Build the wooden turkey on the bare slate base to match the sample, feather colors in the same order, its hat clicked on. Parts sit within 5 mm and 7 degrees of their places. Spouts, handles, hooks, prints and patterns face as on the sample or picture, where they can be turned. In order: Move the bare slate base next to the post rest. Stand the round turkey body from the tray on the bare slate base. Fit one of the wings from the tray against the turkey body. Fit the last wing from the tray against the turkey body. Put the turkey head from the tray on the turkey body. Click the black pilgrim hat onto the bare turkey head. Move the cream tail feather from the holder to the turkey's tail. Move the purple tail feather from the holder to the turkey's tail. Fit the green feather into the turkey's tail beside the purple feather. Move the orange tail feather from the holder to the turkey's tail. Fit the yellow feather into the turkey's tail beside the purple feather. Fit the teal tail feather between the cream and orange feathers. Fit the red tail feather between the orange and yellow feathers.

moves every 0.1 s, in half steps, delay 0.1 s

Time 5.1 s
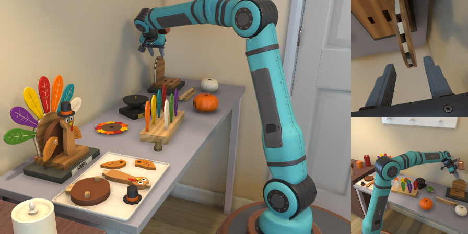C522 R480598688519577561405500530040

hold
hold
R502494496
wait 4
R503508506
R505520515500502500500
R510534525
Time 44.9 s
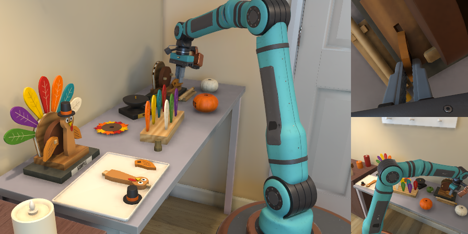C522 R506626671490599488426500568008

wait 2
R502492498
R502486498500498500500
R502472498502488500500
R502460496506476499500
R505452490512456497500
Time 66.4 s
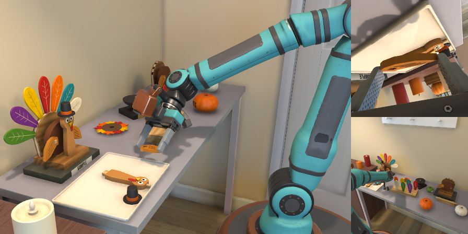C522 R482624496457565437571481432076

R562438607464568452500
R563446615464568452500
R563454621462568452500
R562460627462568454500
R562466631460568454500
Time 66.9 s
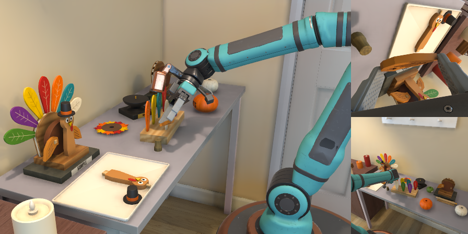C522 R493611517450564442524446419076

R561472635460568456500
R561478639458566456500
R559482640458566458500
R556484642458566460500
R554486642456566459500
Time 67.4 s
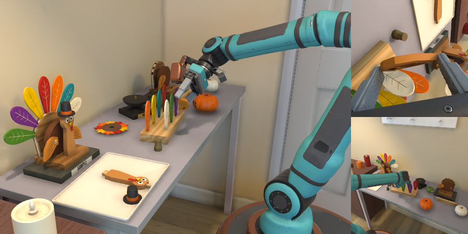C522 R506605546444565448466425443076

R554490642456566461500
R550494644454566461500
R548496645451566463500
R546498647451566463500
R544500647449566465500
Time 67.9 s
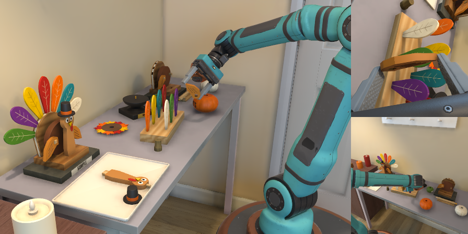C522 R516603574439565455431428491076

R542504647449566467500
R538506646449566467500
R532508646447568469500
R528510645447568469500
R524514643447566471500
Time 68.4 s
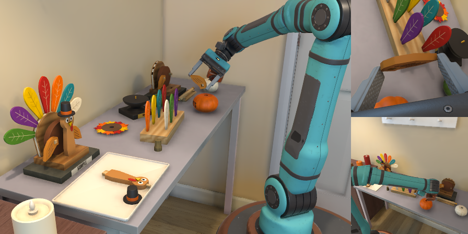C522 R523604600435564460425449541076

R518516642444566472500
R512518640444566474500
R507518637444566474500
R501520635444566476500
R493522632442566476500
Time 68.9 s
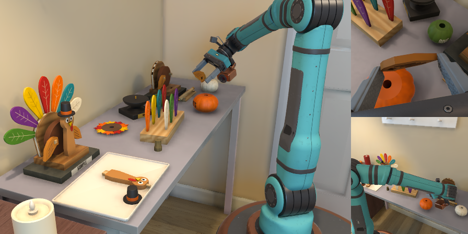C522 R527607628430563467448487584076

R483524629442566478500
R474528626440566480500
R458530618440564480500
R447534613439564482500
R426538603441564484500
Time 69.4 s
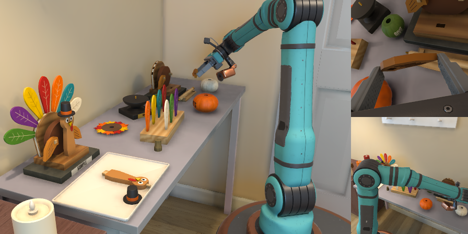C522 R523613654426562473490529595076

R410540594443562484500
R409536571451552489500
R417530550461540492500
R441518530476524496500
R462508514
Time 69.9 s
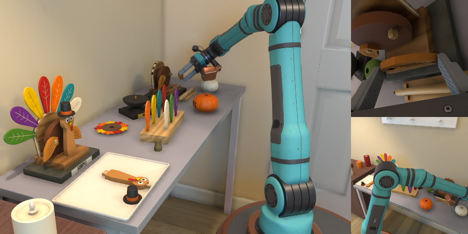C522 R507620671424561479528561574076

hold
R494496501500502500500
hold
hold
hold
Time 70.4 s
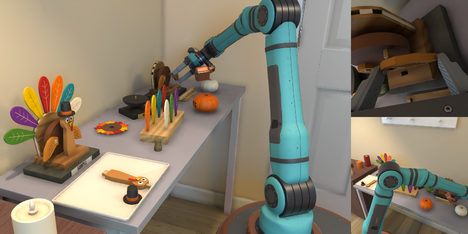C522 R502622674423561480533564569076

hold
hold
R500496496
R501496494
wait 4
R496496502
R492496503
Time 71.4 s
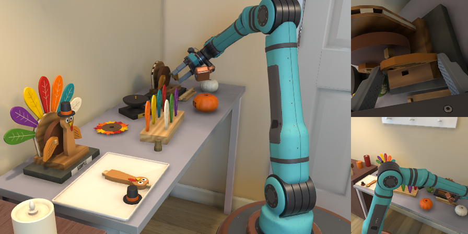C522 R502622673423561480533564569076

R489496505500500498500
R487496505498500496500
R488496503
R488496503498500496500
hold
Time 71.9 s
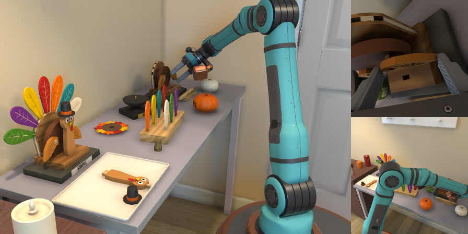C522 R500621675424562480534564569076

R496498502
hold
hold
hold
R500498498500500500510
hold
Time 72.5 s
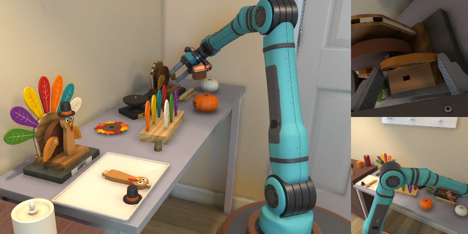C522 R499622675425563480535564569076

hold
hold
R504494498502498500500
R508490499506490501500
R512480501512478499500
R514470503520460500500
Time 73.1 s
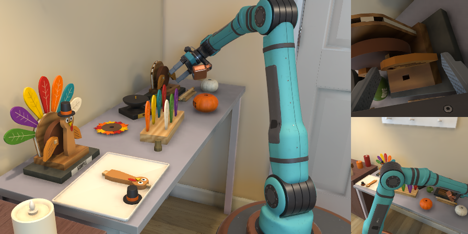C522 R499621675425563479533563570086

R511462507528446501500
R507458509532436503500
R501458510534434503495
R497458512534432505500
R493458511533432507500
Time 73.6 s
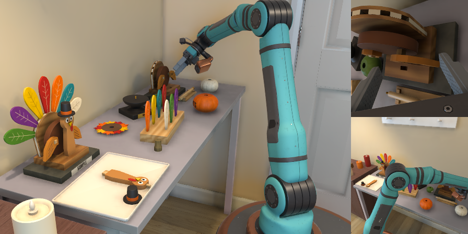C522 R501614677435568465502548588082

R489460513533432507500
R485462513533432509500
R483464510533432509500
R483468510531432509500
R483470508531432509500
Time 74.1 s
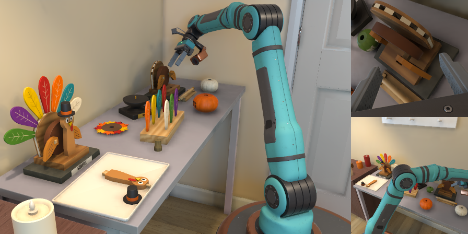C522 R498607680451574454458526587082

R481476508529432509500
R481480506529432507500
R482488504529432507500
R482496498527432507500
R486502495524440504500
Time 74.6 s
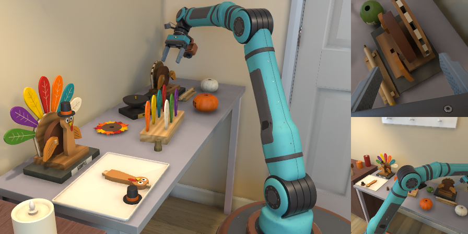C522 R494604682469582452422507562082

R491508493518452502500
R497508494512468501500
R501504494
hold
hold
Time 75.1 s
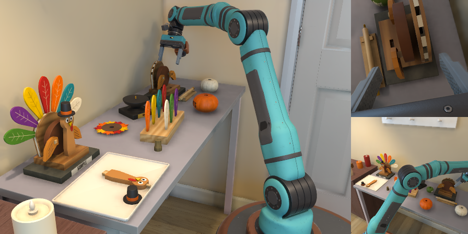C522 R493606681481586453408500539081

hold
R499506494
R495514489
R492528481
R490536477
R491544473
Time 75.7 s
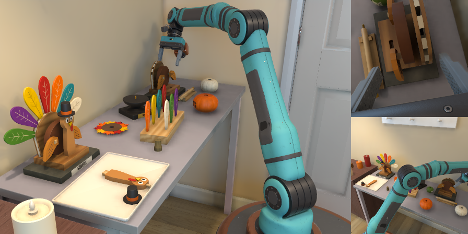C522 R492608680481586453408500538081

R491546473
R492540475
R494532479
R495518487
R495508493
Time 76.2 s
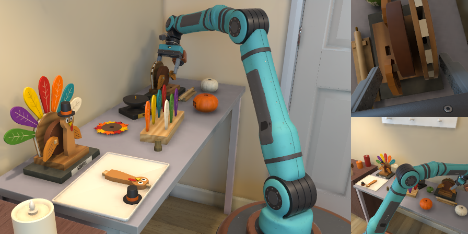C522 R490616675481586453408500539081

hold
hold
R500496498502500500475
R500496498
hold
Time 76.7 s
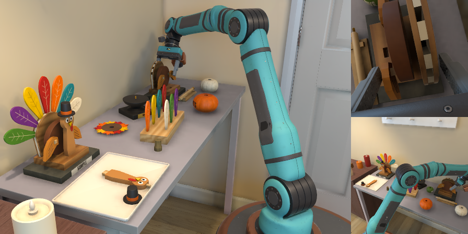C522 R489618675481586454408500539081

hold
R500496498
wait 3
R500496498500502500507
hold
hold
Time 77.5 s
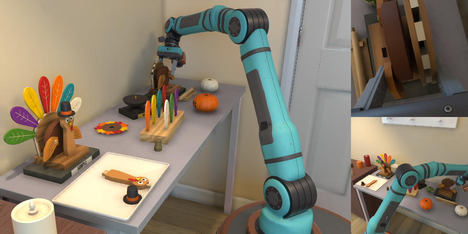C522 R489618675481587454408500539065

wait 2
R502492502
R502486504
R501480508
R503478508
R501482506
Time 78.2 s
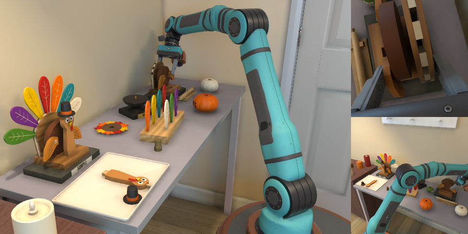C522 R489617676481587454408500539065

hold
hold
hold
R500496498500500500486
hold
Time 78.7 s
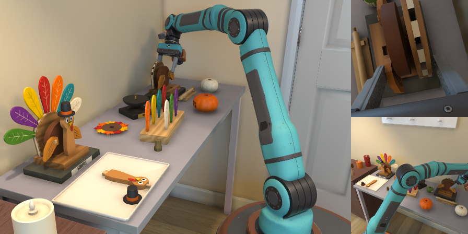C522 R489615677481587454408500539062

hold
hold
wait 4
R502498498500500502513
hold
hold
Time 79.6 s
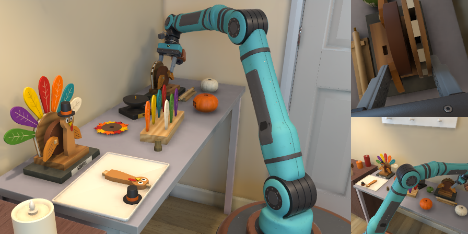C522 R489615677481587454408500539064

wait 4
R500496496
hold
R500496496500498500500
hold
R500496498500498500481
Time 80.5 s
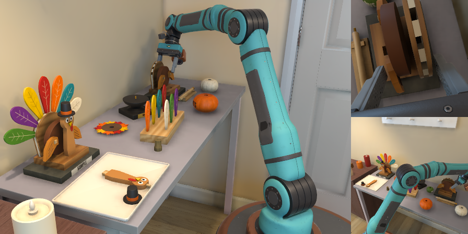C522 R489615677480586454408500539067

hold
hold
hold
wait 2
R502498496502500500506
hold
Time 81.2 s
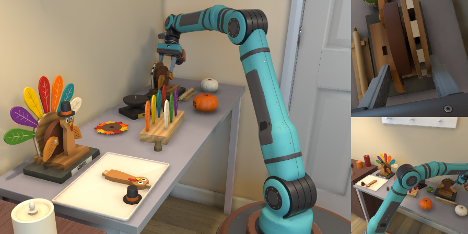C522 R489615677481586453408500538052

R502498496502500500515
hold
R500496498
hold
hold
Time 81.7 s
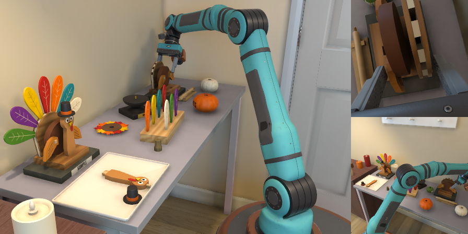C522 R489615676481587454408500538067

hold
R502490502
R505482507
R509466515
R514448521
R518428522508502499500
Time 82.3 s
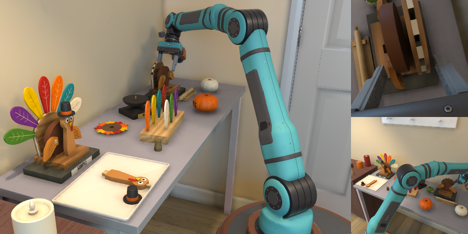C522 R490612678481587454408500538067

R521414510516502498494
R523418468526500499500
R522430422534498499500
R520452381536496500500
R518468361536494500500
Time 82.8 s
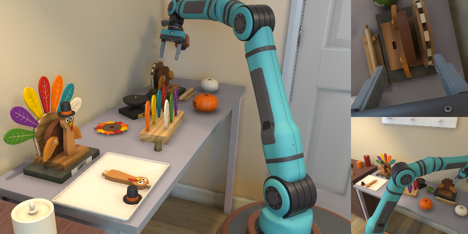C522 R493598674482592466408496538066

R514482355532492501500
R514490355530490501500
R512494353528488503500
R511496350526486503500
R511500350524484504500
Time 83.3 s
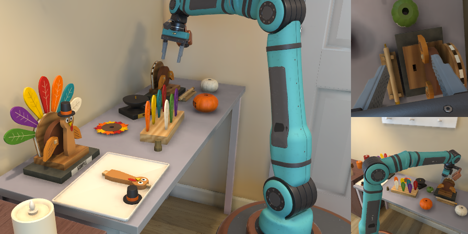C522 R496595646482597486406487531061

R509502350524484504500
R509504350524482504500
R507506350522482504500
R507508350522480506500
R505508350522478506500
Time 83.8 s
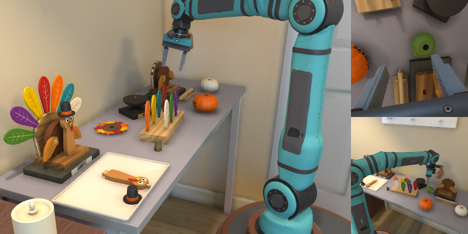C522 R497596617481598499403481517061

R505510350522478506500
R505510350520478506500
R505512350520476506500
R505512350520476506500
R503514350520474506500
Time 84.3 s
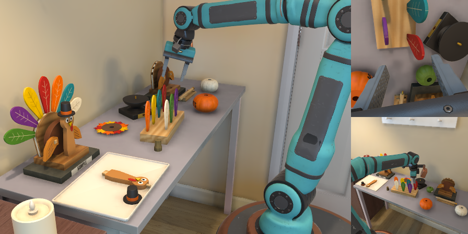C522 R498599585476596512403476497061

R503516350520474506500
R500516351518474506500
R500516351518472506500
R500518353517472508500
R498518355519472508500
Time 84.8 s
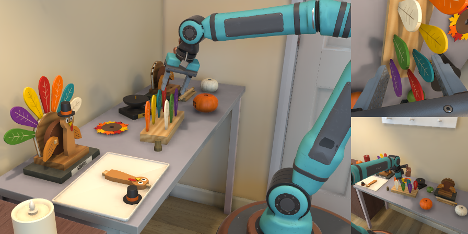C522 R498602558470594519406475478061

R498518359517472508500
R497518363517474508500
R497518367518474506500
R497520369518474506500
R495520369518472506500
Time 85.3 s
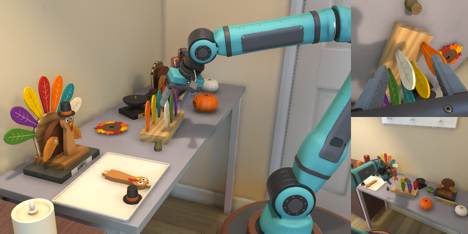C522 R497607529462589526413475457061

R493520369517472508500
R493522369519472508500
R491524366519472508500
R489526366522470506500
R487528362523470506500
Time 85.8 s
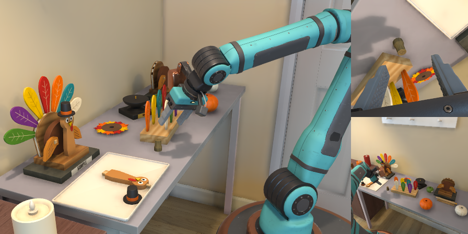C522 R496611506453583530423478440061

R484532358525468509500
R482536354527466509500
R478540353529466509500
R472546359531464511500
R463554368533464511500
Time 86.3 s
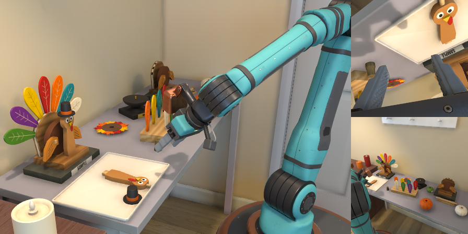C522 R493618478442574533440488421061

R458556399531468511500
R456554437525476509500
R463542472516484506500
R472528495
R486514503
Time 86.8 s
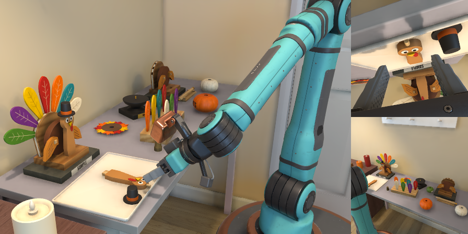C522 R485628463432565534455500411061

hold
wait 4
R502498502
R502498504
hold
hold
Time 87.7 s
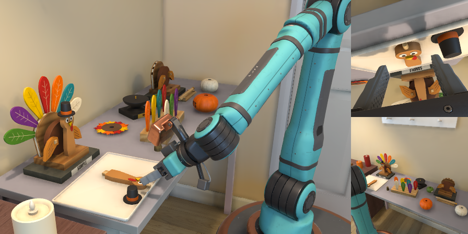C522 R483629463431564534456500410061

hold
R493506505
R483514510
R472524515
R466530517
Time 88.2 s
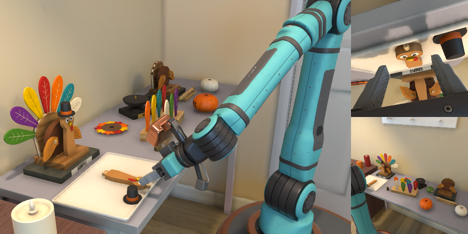C522 R482631464431564534456500410061

R468528517
R472526515
R481518510
R487510507
R493504505
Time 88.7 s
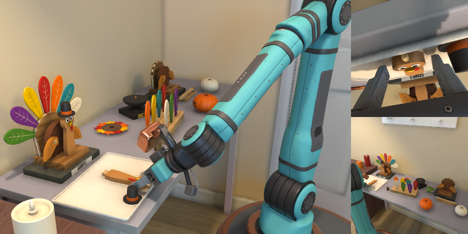C522 R476636467431564534456500410061

hold
hold
R502498500
R502498500500500500460
R502498500500500500460
R502498500500500500460
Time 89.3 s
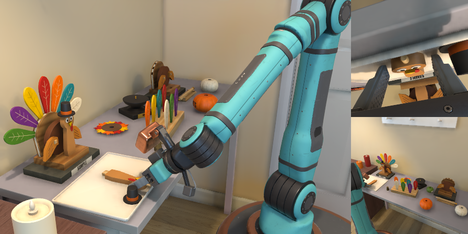C522 R475637467431564534456500410048

R502498500500500500490
R502498500500500500490
R502498500500500500490
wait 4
R502492502
R502486502
R502468504
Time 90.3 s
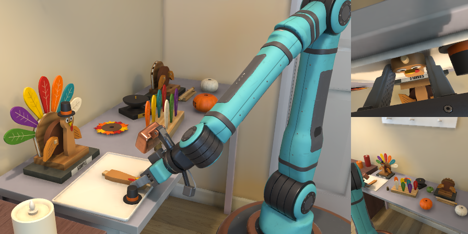C522 R475637467431564534456500410043

R501452510
R501426532498502502500
R503408557
R506400583491506505500
R508400601487510507500
